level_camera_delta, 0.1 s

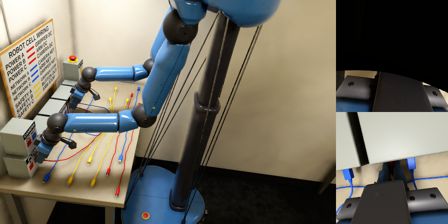R -386 832 1111, -40 91 2, 5 0 100, 12. L -405 832 726, -41 91 2, 5 0 100, 12. Base. Camera 1711, 9 58 81, 99 -15 0

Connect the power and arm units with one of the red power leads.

R501500501500500500512 L500500501500500500512 B500500500
